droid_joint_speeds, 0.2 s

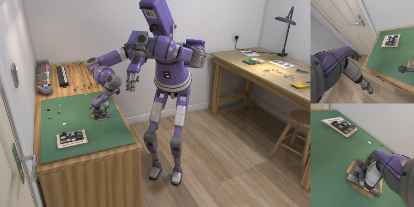R joints 92 55 -73 116 37 -99 106, 516 -262 13, 2 4 -100, 64 -77 -1, 5, tips 18 33 107, 18 59 107, 7 45 62, -10 43 56. L joints 132 16 -78 99 66 -98 79, 532 -38 250, 0 0 -100, -100 0 0, 96, tips 15 12 123, 21 -106 124, 4 -106 125, -13 -107 122. Torso joints 364. Base. Camera 1662 457 766, -84 -28 -46, -31 95 0

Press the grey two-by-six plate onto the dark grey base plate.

[-0.01, -0.02, -0.01, -0.01, -0.01, 0.00, 0.01, 1.00, 0.004, 0.006, -0.001, 0.000, 0.000, 0.001, 0.000, -0.001, 0.004, 0.000, 0.002, 0.005, 0.00, 0.00, 0.00, 0.00, 0.00, 0.00, 0.00, 0.00, 0.000, 0.000, 0.000, 0.000, 0.000, 0.000, 0.000, 0.000, 0.000, 0.000, 0.000, 0.000, 0.000, 0.000, 0.000, 0.00]
